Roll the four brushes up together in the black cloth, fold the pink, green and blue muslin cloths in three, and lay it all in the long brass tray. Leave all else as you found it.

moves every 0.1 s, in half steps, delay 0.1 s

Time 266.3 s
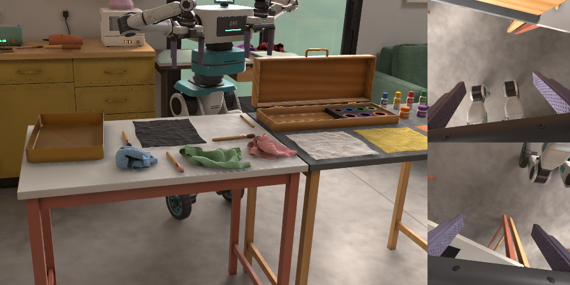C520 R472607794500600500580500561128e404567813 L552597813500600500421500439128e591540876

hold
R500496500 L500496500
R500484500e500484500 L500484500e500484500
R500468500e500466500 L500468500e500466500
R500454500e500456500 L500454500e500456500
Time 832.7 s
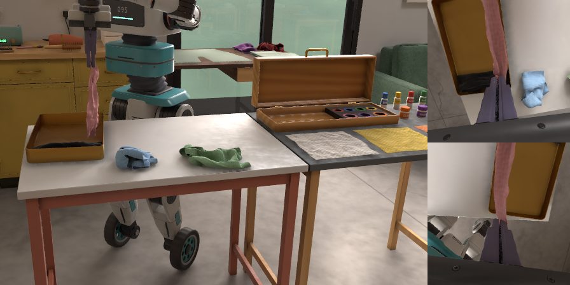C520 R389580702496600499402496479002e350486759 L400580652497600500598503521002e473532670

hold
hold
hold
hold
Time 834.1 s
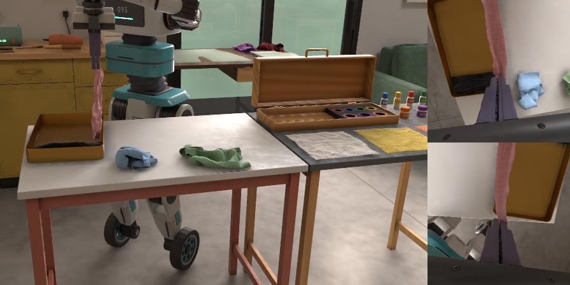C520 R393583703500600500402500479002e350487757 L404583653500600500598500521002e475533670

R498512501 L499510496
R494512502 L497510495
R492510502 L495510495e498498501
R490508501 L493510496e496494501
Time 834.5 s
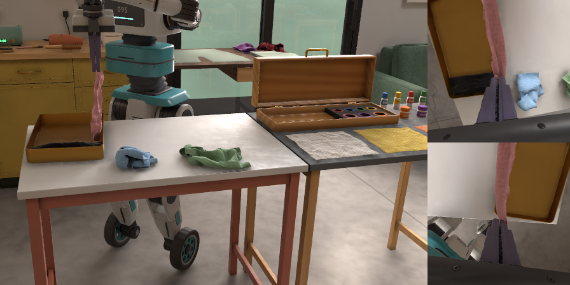C520 R393585703500600500402500479002e350487757 L404585652500600501598500521002e475534670

R489508499 L490508494e492498500
R485508498 L488506493
R483508498 L484506494
R483508498 L483508492
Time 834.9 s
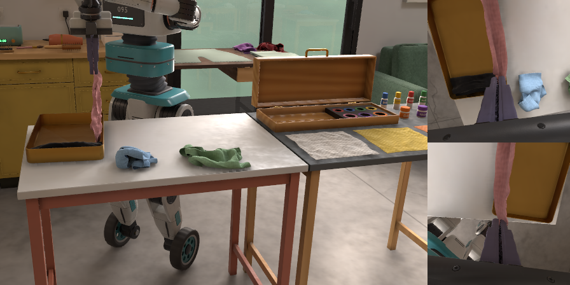C520 R390586702500600500402500479002e348488757 L401586652500600501598500521002e472534670

R481510497 L483508492
R481510497 L481508493
R479510497 L480508493
R477512498e492504500 L480510493
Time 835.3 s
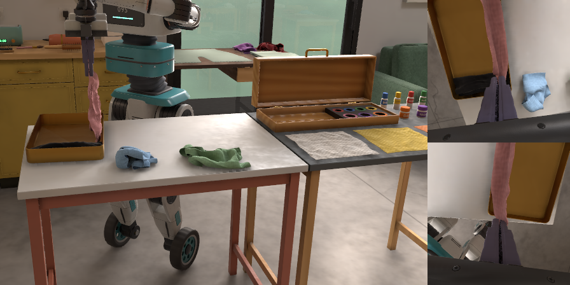C520 R386588701500600500402500479002e346489756 L397588651500600501598500521002e468535670

R477514498e492504500 L479512491
R476514496e489506499 L477514492
R474516497e487508497 L477516492
R474518495e484508496 L475516490
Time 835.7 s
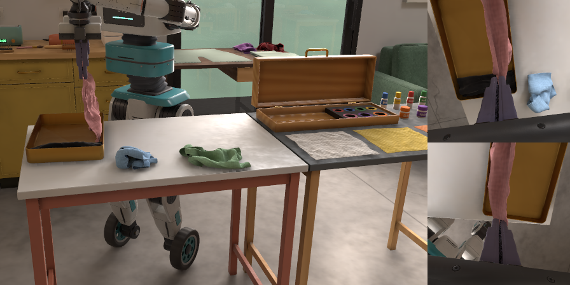C520 R381591700500600500402500479002e343490756 L392591650500600501598500521002e463536670

R472518495e484510496 L475518490
R472520495e484510496 L473520491
R472524495e486512495 L473522491
R472526497 L475522490
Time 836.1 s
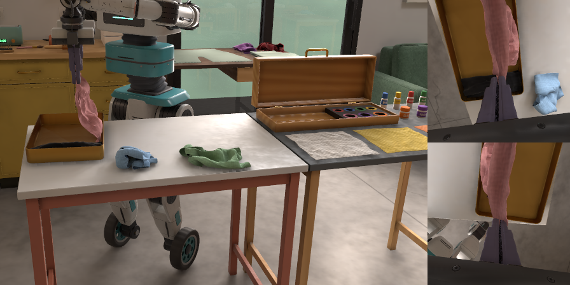C520 R375595699500600500402500479002e340493755 L386595649500600501598500521002e456538671

R474524497e476518494 L477524492
R476524496e469524492 L479524491
R478524495e475524490 L479524491
R481524497e475524492 L481524493
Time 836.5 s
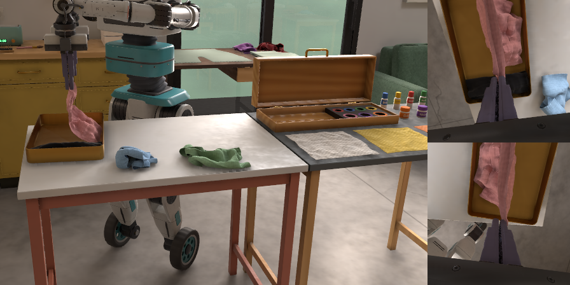C520 R370600697500600500402500479002e335497754 L381600647500600501598500521002e451540672

R481524499e473526493 L484524494
R483526498 L486524493
R485526498 L486522493
R490516501 L492514494
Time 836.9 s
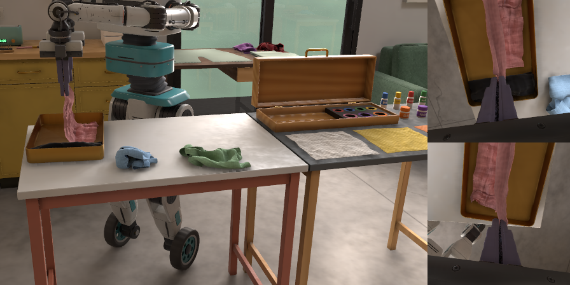C520 R366606697500600500402500479002e331501752 L377605647500600501598500521002e447543674

hold
hold
hold
hold
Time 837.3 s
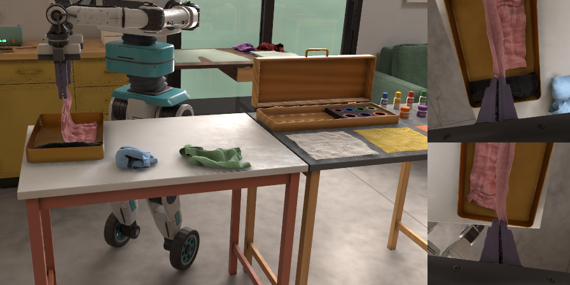C520 R366606697500600500402500479002e331502752 L377606647500600501598500521002e447543674

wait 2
R511502503 L512500499
R522504506 L525502500
R527504507 L530502502
R527504509 L530504502
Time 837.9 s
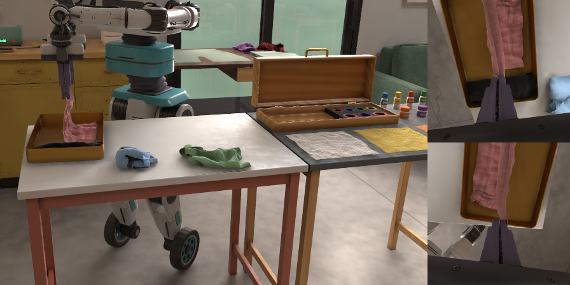C520 R370607698500600500402500479002e333501751 L381606647500600500598500521002e452543672

R525506510 L528506503
R525508508 L528506503
R527512507 L527510501
R527516509 L527514501
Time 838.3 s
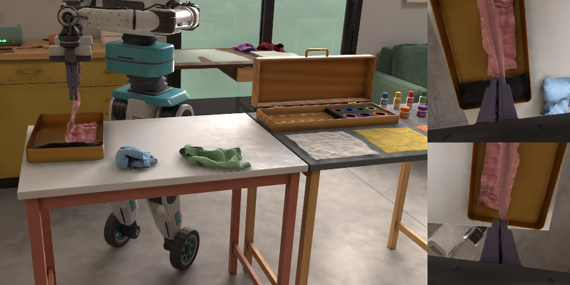C520 R376608699500600500402500479002e336501749 L386608649500600500598500521002e459544670

R527520509 L530518502
R525522508 L530522502
R525526508 L527524501e530506496
R523528508 L525526502e526502497
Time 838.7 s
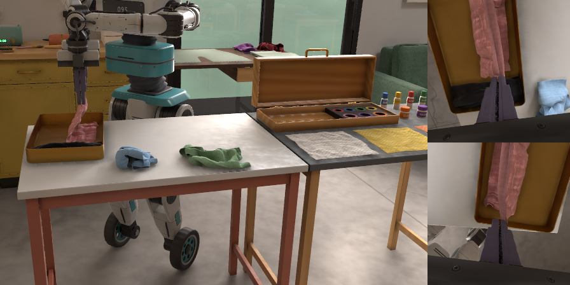C520 R381612700500600500402500479002e340502746 L392613650500600500598500521002e465546669

R523528508 L525526502e526508497
R521528509 L523528500
R520530507 L521528501
R520532507 L521530501
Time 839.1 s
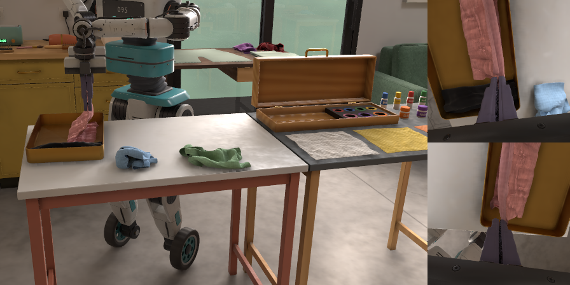C520 R386618701500600500402500479002e344504743 L397619651500600501598500521002e470549669

R519532507 L521530501
R519534507 L521532501
R517536508 L520534499
R514536507 L516534500
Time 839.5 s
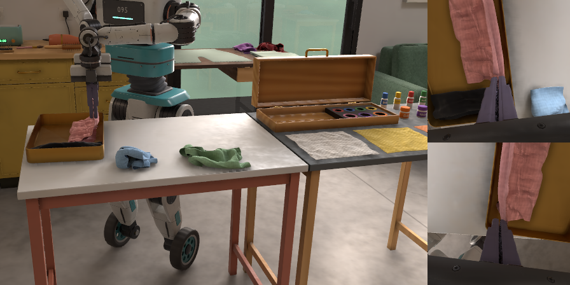C520 R390625702500600500402500479002e349507739 L401626652500600501598500521002e474552669

R510524506e501518487 L512522499
Re495510495
hold
hold
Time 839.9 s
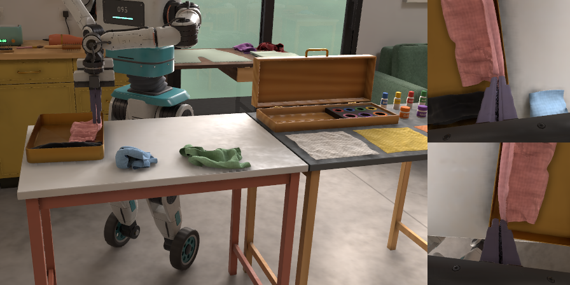C520 R391628702500600500402500479002e349509738 L402628652500600501598500521002e475554669

R485504500502500493500 L488502493499500496500
R472508495505500486500 L472506489500500492500
R464512495506500482500 L466510488499500490500
R465516495506500482500 L468514488499500490500
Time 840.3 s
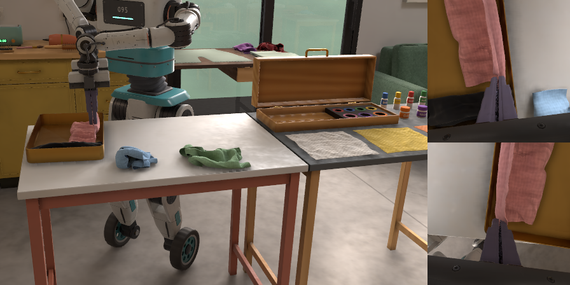C520 R386630701510599502403510479002e339513739 L397630651506600502598494521002e467554669

R467522494506500482500 L470520489501500489500
R465530495506500482500 L468528490501500487500
R465536495507498480500 L468534488501500487500
R468538496507498480500 L470536489501500487500
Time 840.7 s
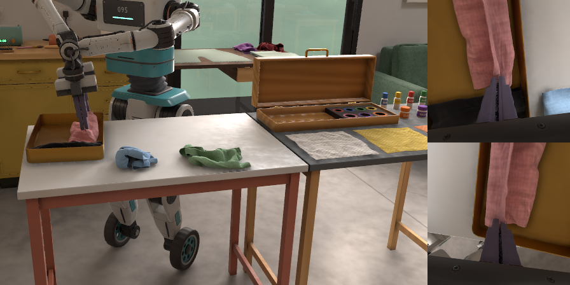C520 R380635700523597505405523479002e325524742 L390635649513599504597486521002e451557673

R473538499504500482500 L477534492499500490500
R477536500503500487500 L482532494498500492500
R481532499503500489500 L484530494498500494500
R483530498504500491500 L485528491498500494500
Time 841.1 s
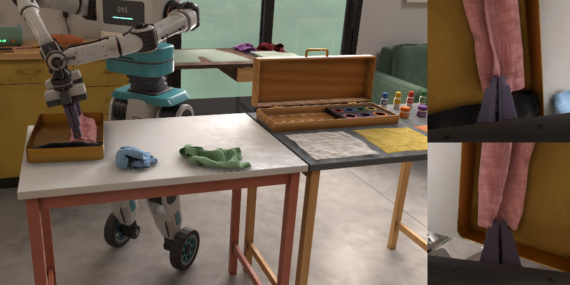C520 R375642699534594507408534480002e317536745 L386643648520598505596479521002e438562679

R487526499504498491500 L488524493498500494500
R492520502503498489500 L493518496498500494500
R495512503 L497508497
R497508503 L499504498
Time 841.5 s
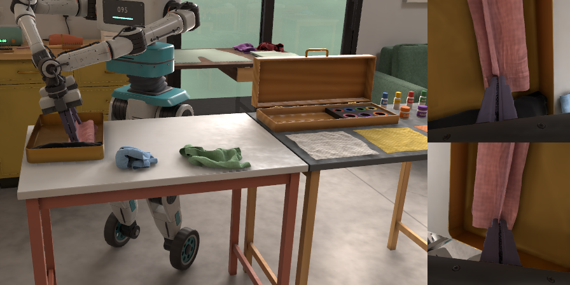C520 R373646699540591508411541481002e315542746 L384646648524597506595476521002e429564685

hold
hold
hold
R499502502502498499510 L501504496500500500507
R499502502502498499507
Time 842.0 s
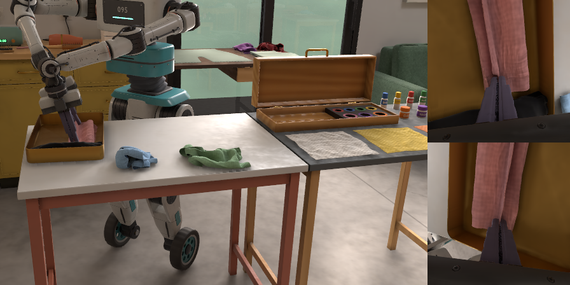C520 R373646698540591509411541481002e315542746 L384646648524597506595476521002e428564686

hold
hold
hold
hold
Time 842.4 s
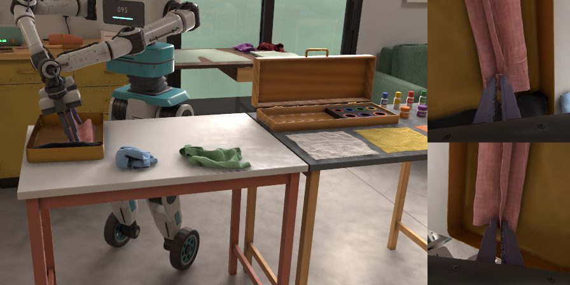C520 R373647699540591509411541480008e315543746 L384646647524597505595476521008e428564686

R499500498500500500508 L499500502500500500508
hold
R500500500 L500498500
hold
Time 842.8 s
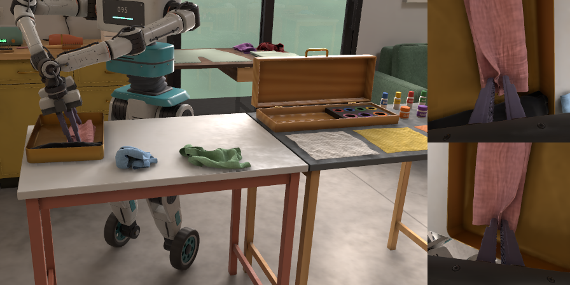C520 R373647699540591509411541480011e315543746 L384646648524597505595476521016e429564685

R498500501 L500500500
hold
L498500501
R498498499 L496496499
R493494498 L493494498
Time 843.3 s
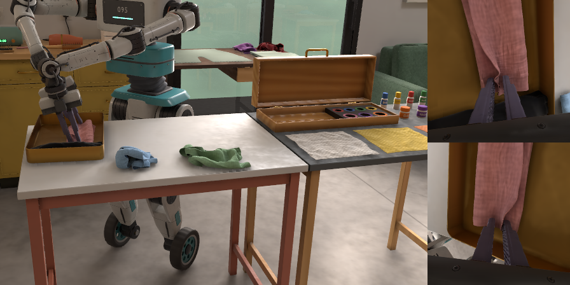C520 R373646699540591510411541480016e315543746 L384646648524597505595476521016e428564686

R489490497 L489492499
R485486498498500509500 L485488498499500504500
R481484497495500520500e509466495 L480484495497500511500
R482480496493500529500e515458494 L481478493494500518500
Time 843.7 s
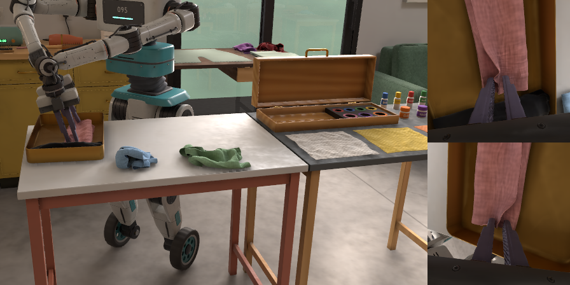C520 R370644698536593508409537480016e315538746 L381644647521598505595478521016e428562686

R482474496492500533500e522454490 L482472494495500520500
R486468495493500529503e523454492 L489468497498500517503e551474466
R493462498495500520500 L494462500499500513500
R500456500498500515506 L501456502498500509505
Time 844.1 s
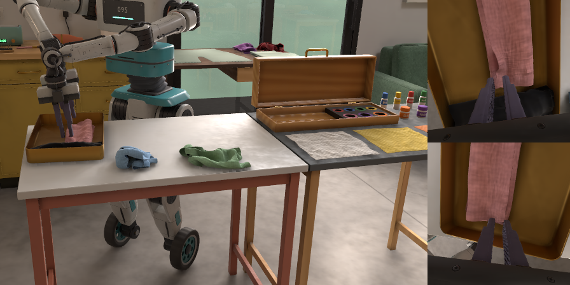C520 R366636697513599503403514479016e319528745 L378636646508600502597492521016e440557677

R504450501498500515500 L504450501498500509500
R509444502498500515500 L506442500498500509503
R511438503497500513500 L509436502500500508500
R509450504499500511500 L509450502500500506500
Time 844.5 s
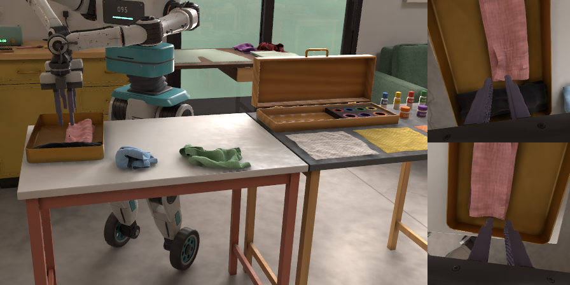C520 R368626697503600501402503479022e325517746 L379626646502600500598498521024e449551673

R505476503 L505478503
R502496499500500500503
R498502499 L499500498
hold
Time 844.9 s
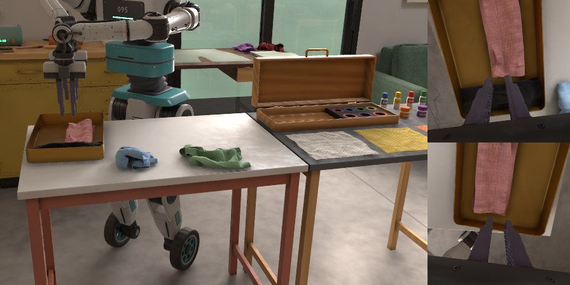C520 R368621698500600500402500479022e326515746 L380621647500600500598500521024e451550672

R500500500 L500500500
hold
hold
hold
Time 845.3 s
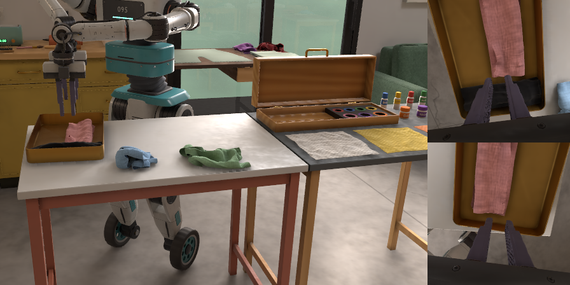C520 R368621698500600500402500479025e326515746 L380621647500600500598500521024e451550672

hold
L537492500499494502500
L575484501497490505500e595486477
L589482499498488507500
L587484500500488506503
